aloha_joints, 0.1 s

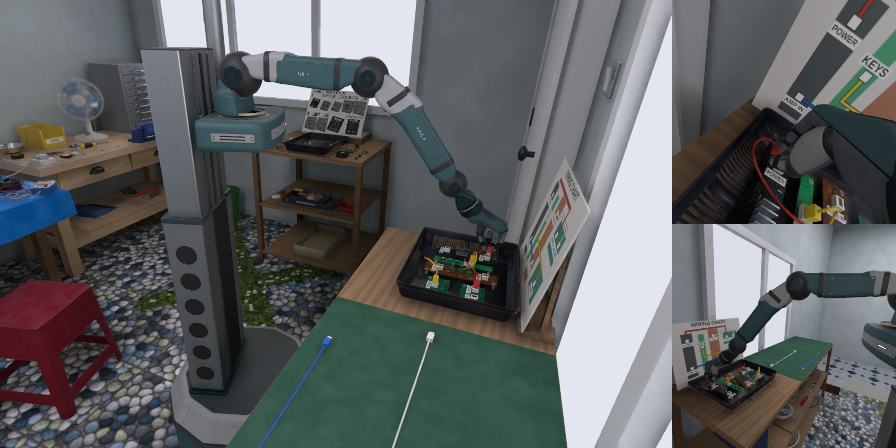R joints 7 83 60 -5 17, 776 -57 831, 12 16 -98, 94 -34 6, 0, tips 15 36 124, 16 59 125, 7 44 63. Torso joints 799. Base. Camera 376 -1080 1358, -4 91 -42, 100 6 2
[0.114, 1.449, 1.049, -0.080, 0.296, 0.00, 0.015, 0.036, 0.124, 0.016, 0.059, 0.125, 0.007, 0.044, 0.063, 0.799, 0.000, 0.000, 0.000]

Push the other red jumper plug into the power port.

[0.124, 1.439, 1.066, -0.088, 0.294, 0.00, 0.017, 0.049, 0.120, 0.018, 0.045, 0.120, 0.007, 0.044, 0.063, 0.799, 0.000, 0.000, 0.000]
